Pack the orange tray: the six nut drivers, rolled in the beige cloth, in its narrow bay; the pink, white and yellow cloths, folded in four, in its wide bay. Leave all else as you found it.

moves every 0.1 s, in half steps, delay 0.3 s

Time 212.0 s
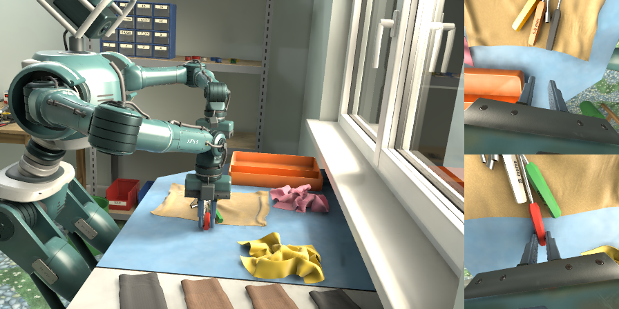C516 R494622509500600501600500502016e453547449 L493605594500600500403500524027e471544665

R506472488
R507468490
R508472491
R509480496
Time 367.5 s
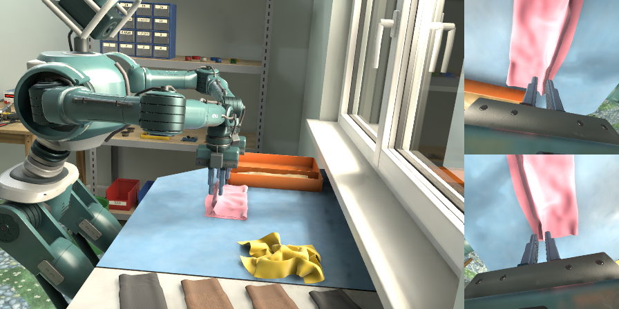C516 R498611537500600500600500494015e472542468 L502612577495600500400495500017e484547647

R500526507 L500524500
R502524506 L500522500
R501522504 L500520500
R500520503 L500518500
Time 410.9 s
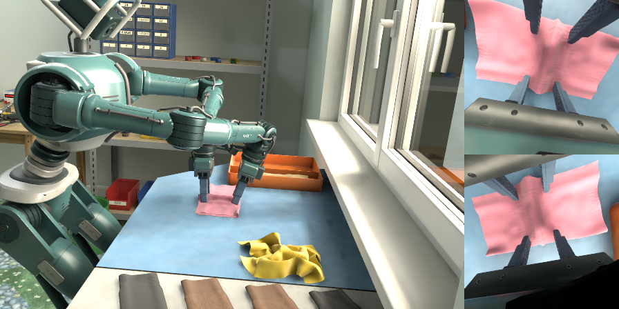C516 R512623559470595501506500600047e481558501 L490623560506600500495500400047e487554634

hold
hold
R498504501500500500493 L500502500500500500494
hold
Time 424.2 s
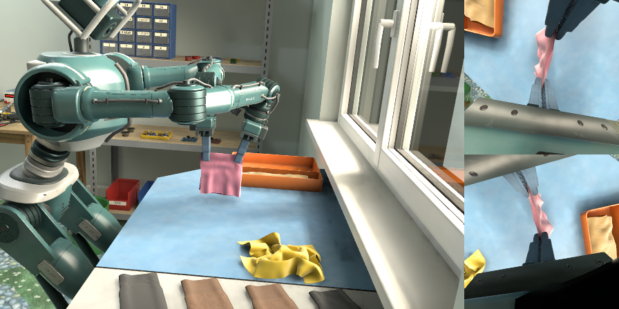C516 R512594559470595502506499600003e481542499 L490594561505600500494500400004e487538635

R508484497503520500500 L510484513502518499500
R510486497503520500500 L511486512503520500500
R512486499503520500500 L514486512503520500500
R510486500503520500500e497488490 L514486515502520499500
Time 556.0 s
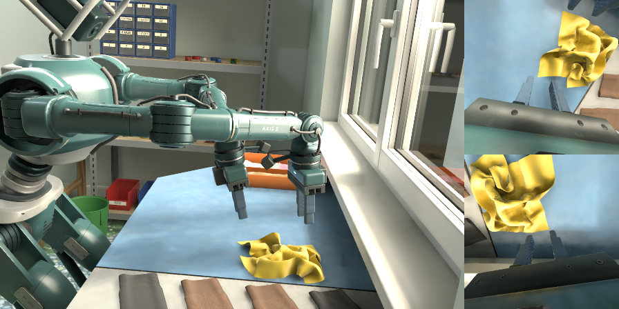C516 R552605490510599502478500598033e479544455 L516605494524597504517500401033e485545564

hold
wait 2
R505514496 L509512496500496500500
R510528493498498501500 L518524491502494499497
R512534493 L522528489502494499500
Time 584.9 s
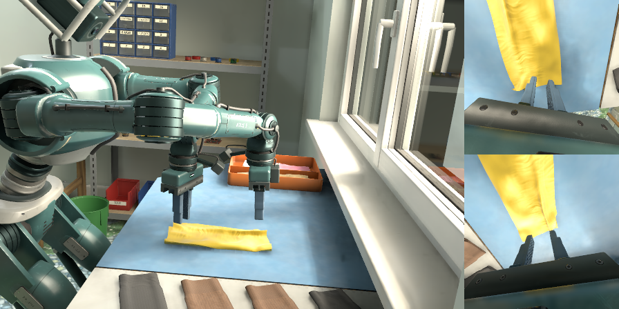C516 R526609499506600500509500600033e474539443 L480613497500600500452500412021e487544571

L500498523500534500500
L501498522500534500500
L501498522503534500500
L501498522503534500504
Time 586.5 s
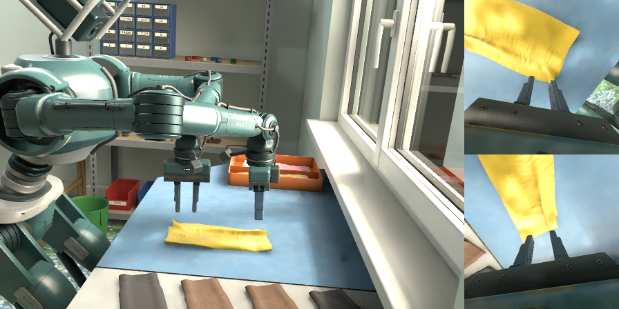C516 R526609499506600500509500600033e474538443 L481614513500600500400500495030e488544586

L500500500
hold
L502502499
L506512501
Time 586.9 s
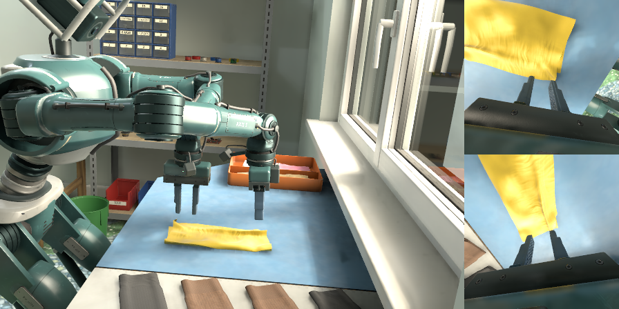C516 R526609499506600500509500600033e474538443 L481615514500600500400500508030e488545587

L511522502
L511524502
L508522501
L504518499
L502516499
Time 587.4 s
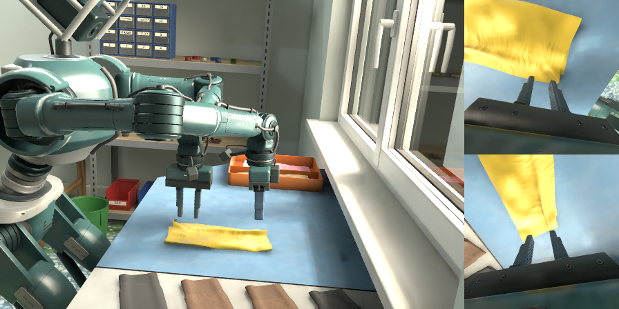C516 R526609499506600500509500600033e474538443 L483618514500600500400500508030e488547587

L500514500
L500512500
hold
hold
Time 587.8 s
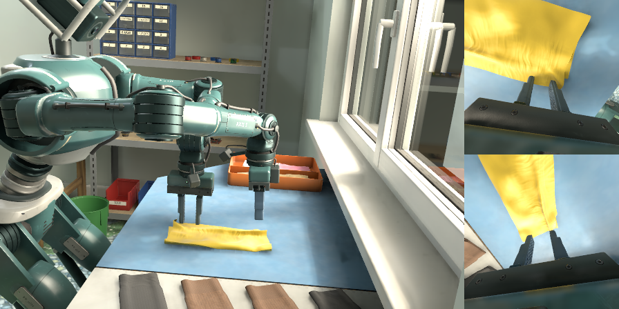C516 R526609499506600500509500600033e474538443 L483622514500600500400500508030e488549586

hold
hold
L501502502
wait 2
L500500500
hold
L500500500500500500497
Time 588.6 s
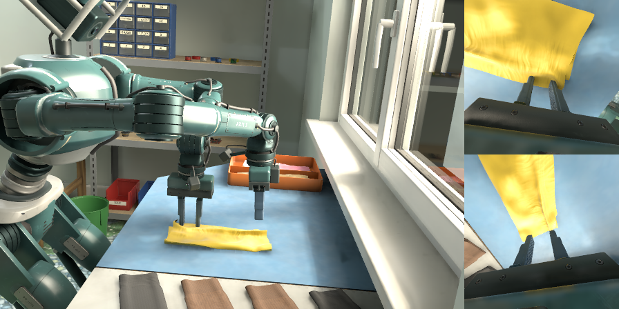C516 R526609499506600500509500600033e474538443 L483624514500600500400500508030e488550586

hold
L502500499500500500496
L503500500e500496500
L503500500500500500495e500496500
Le500498500
L502502499500500500496
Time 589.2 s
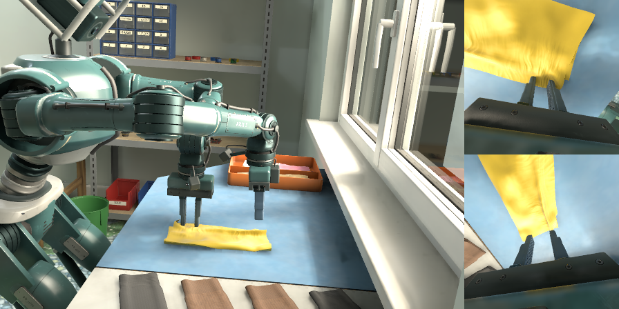C516 R526609499506600500509500600033e474538443 L484624514500600500400500508023e488550586

hold
L503500500500500500496
hold
L503500500500500500497
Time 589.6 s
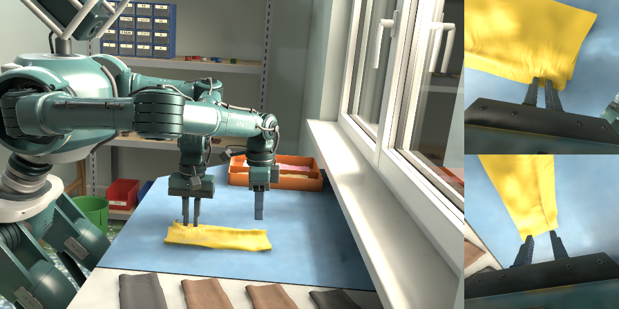C516 R526609499506600500509500600033e474538443 L484624514500600500400500508014e488550586

L503500500
L503500500500500500495
L503500500
hold
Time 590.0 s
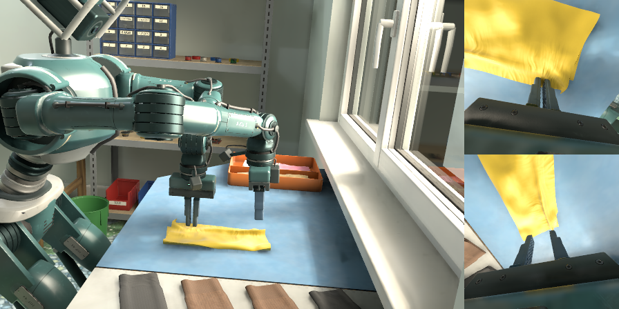C516 R526609499506600500509500600033e474538443 L485624514500600500400500508006e488550586

L502502499
hold
hold
L500500500
L500500500500500500510
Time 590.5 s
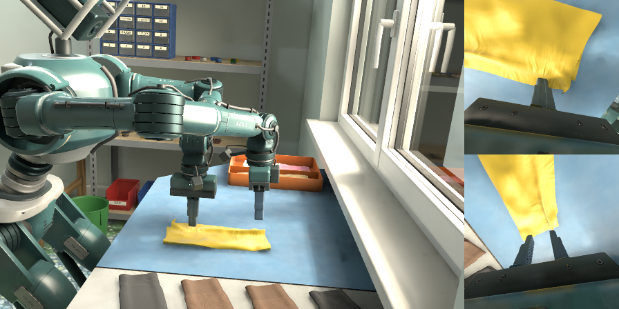C516 R526609499506600500509500600033e474538443 L485624514500600500400500508000e488550586

L500496500500500500509
L500490500500500500524
L496490501
L490492500500500500522
L490498500
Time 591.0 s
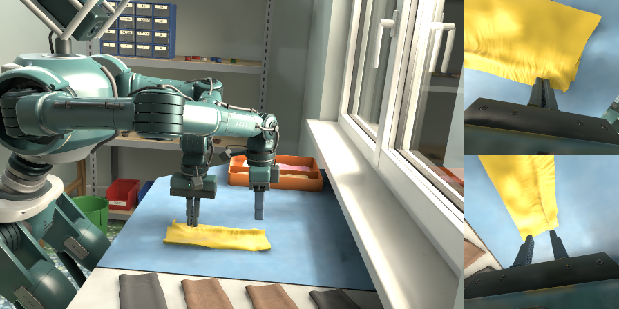C516 R526609499506600500509500600033e474538443 L485624514500600500400500508004e488550586

L494504499
L497508500
L498508501
L500508500
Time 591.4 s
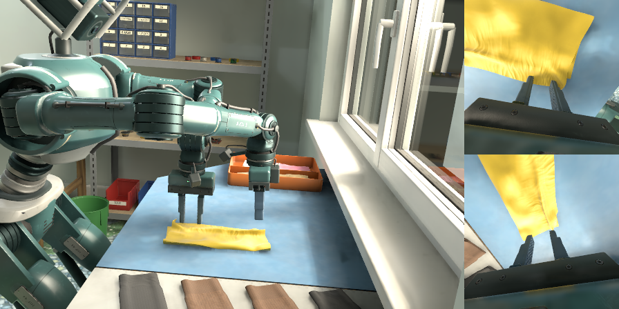C516 R526609499506600500509500600033e474538443 L484622514500600500400500508033e488549586

L500508500
hold
hold
hold
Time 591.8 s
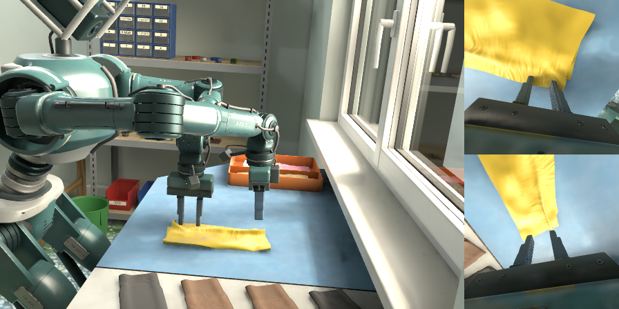C516 R526609499506600500509500600033e474538443 L483623514500600500400500508033e488550586

L500502500500500500495
L503502500500500500490
hold
L503502500501500502496
L503502500
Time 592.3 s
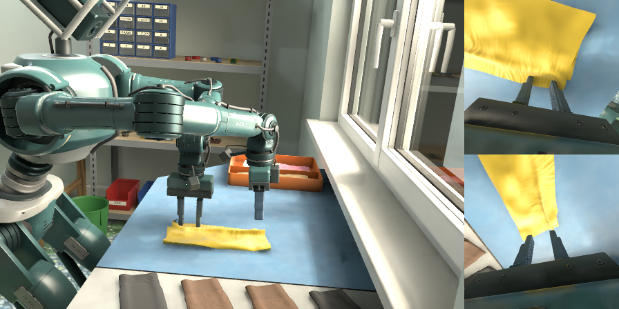C516 R526609499506600500509500600033e474538443 L483624514501600500400501508030e488550586

L503502500
hold
hold
hold
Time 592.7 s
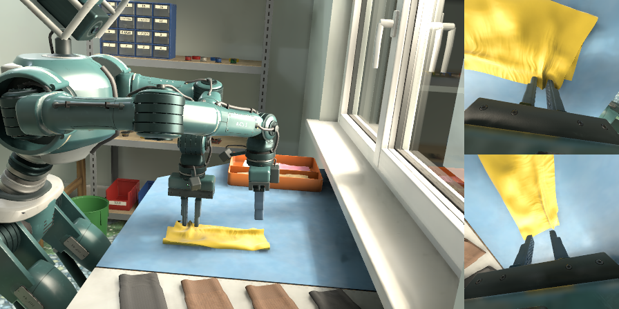C516 R526609499506600500509500600033e474538443 L484624514500600500400500508019e488550586

L502502499500500500496
L503502500500500500490
L503502500
L503502500500500500497
hold
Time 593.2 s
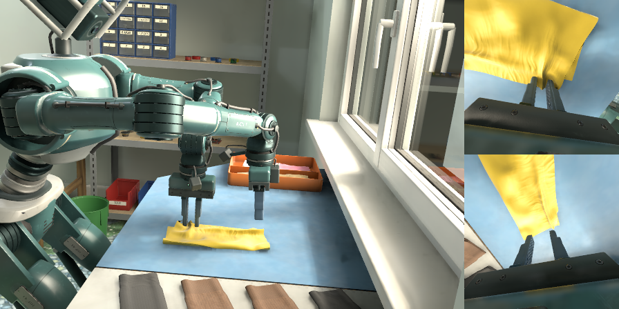C516 R526609499506600500509500600033e474538443 L484624514500600500400500508017e488550586

hold
L503502500
hold
L503502500
hold
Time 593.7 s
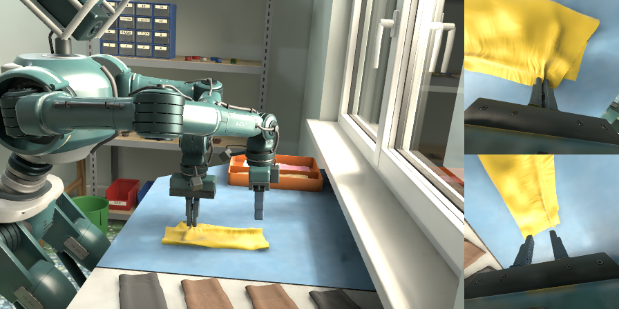C516 R526609499506600500509500600033e474538443 L485624514500600500400500508003e488550586

hold
hold
L500492497
L499482496
L500476493
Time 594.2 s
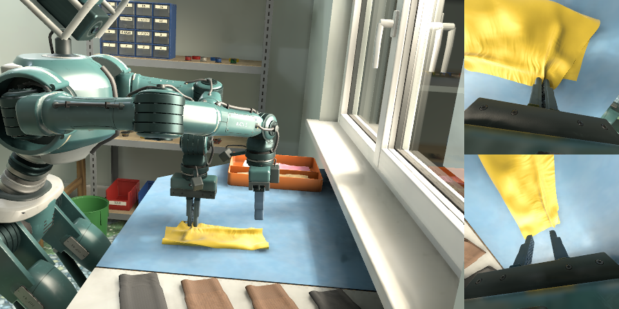C516 R526609499506600500509500600033e474538443 L485624514500600500400500508003e488550586

L498474491e502482493
L499472483e499480486
L497472472e499484476
L496470465e498486471
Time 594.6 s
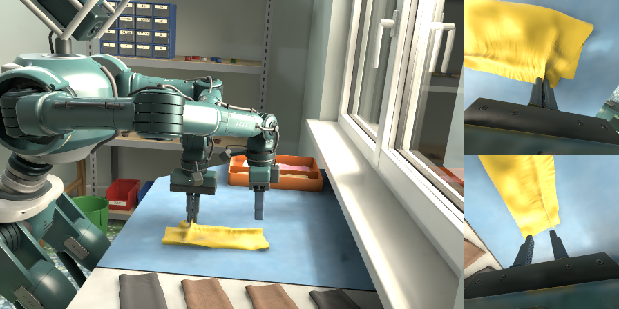C516 R526609499506600500509500600033e474538443 L485620513500600500400500508003e488549586

L495472464e497488467
L495478466e497490472
L496482475
L497494490
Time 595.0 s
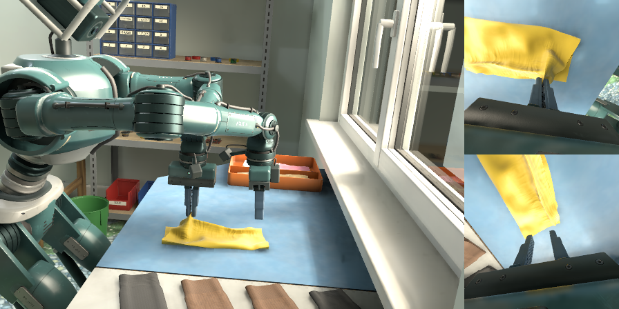C516 R526608499506600500509500600033e474538443 L485613507500600500400500508003e488545581

L498506501
L499516508
L498520511
L498522511
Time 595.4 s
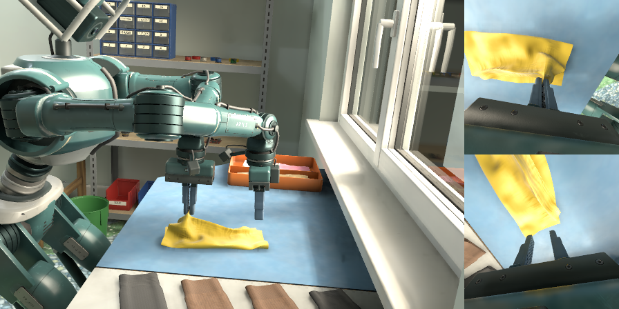C516 R526609499506600500509500600033e474538443 L484611502500600501400500508003e487543576

L500522510
L500524510
L500524510
L500516507
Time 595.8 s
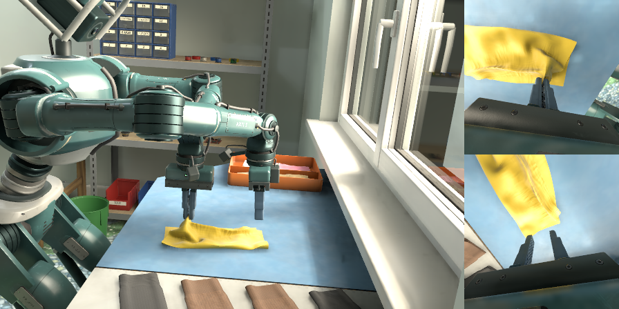C516 R526609499506600500509500600033e474538443 L484615505500600500400500508003e488545577

hold
hold
hold
R489510506499494506494 L492506506500494500500
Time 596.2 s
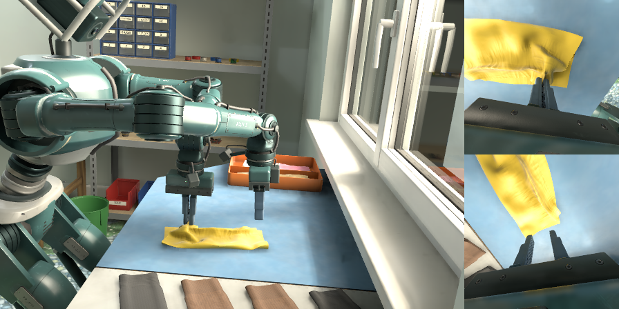C516 R526609499506600500509500600033e474538443 L484619506500600500400500508003e488548579

R477522513500488510489 L486512511500490500500
R475526514501486512500 L487514512500490500500
R476526511500488510495 L492514509500492500500
R479526509500492507500 L496512505
R480526507500494507497 L501510502
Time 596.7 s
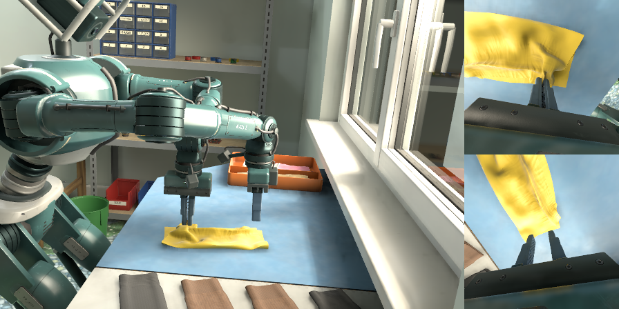C516 R523611500502600500505500600023e475540443 L482620508500600500400500504003e488548580

R485526504501496504500 L504506499
R490526503 L504504499
R493526500
R494524499 L502502499
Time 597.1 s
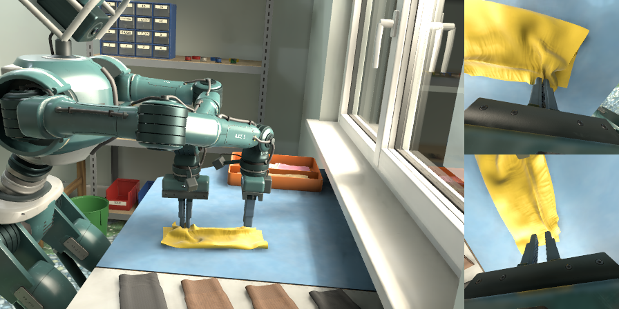C516 R519617502495600500498499600015e476543444 L481623509500600500400500500003e488550581

R497518500
R500512500
R500506500500500500497
R500502500500500500496e500494500
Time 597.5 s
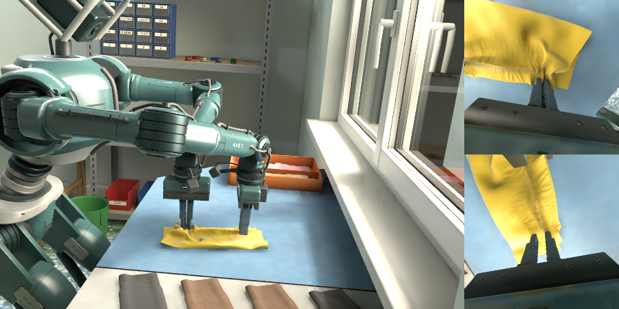C516 R517622502495600501497499600015e476546444 L482624509500600500400500500003e488550581

R500500500500500500509
hold
hold
hold
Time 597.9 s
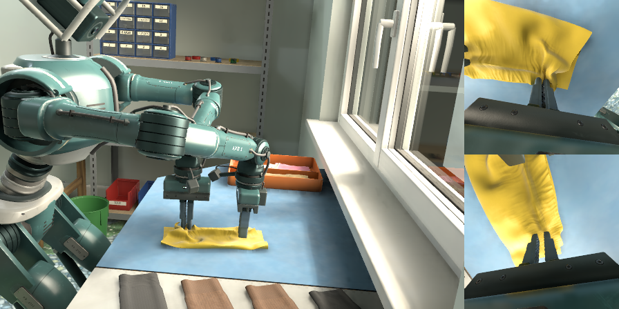C516 R516624502495600501497499600011e476547444 L482623509500600500400500500003e488550581

hold
R502502499 L500502500
hold
R500502500
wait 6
R504502499
R507502500
R510502500
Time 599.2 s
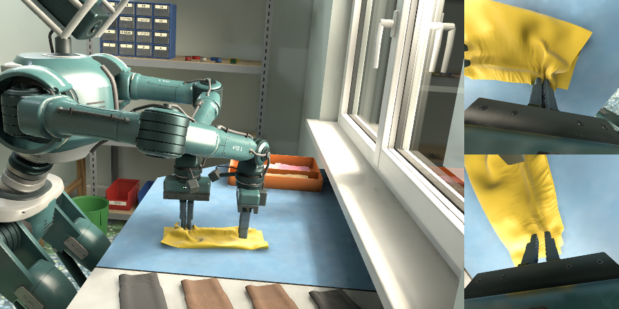C516 R517624502495600501497499600014e476547445 L482624509500600500400500500003e488550580

R513502500
R513502500
R513502500
R512502499
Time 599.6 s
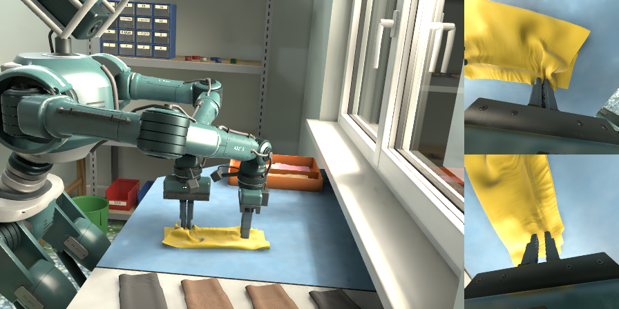C516 R518624502495600501497499600014e476547445 L482624509500600500400500500003e488550580

R507502500
R506502501
hold
hold
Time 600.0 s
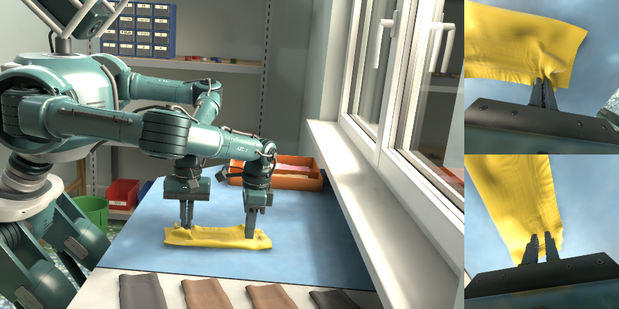C516 R521624502495600501497499600014e477547447 L482624509500600500400500500003e488550580

hold
L496502501498500501507
L493502500498500501513
L493502500
L493502500500500500507
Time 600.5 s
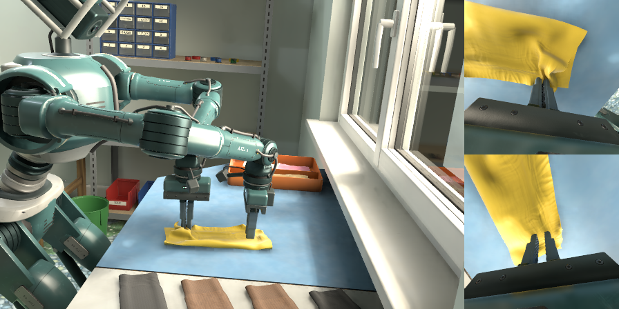C516 R521624502495600501497499600014e477548447 L482624509500600500400500500003e488550580

L493502500
L493502500500500500506
R500500500 L493502500
L493502500501500502506
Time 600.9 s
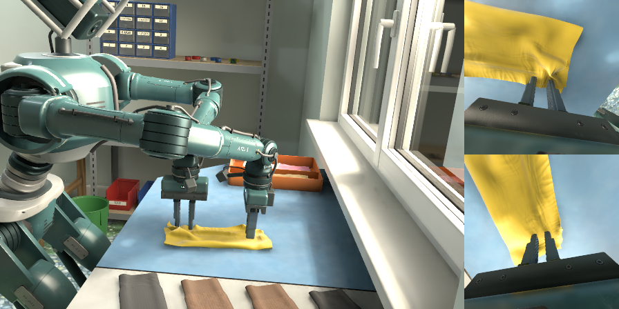C516 R521624502495600501497499600014e477548447 L480624509500600500400500500022e488550581

R502496499 L493502500
R500490500 L493502500
R500480500 L494496499
R500468497500500500508 L497486500
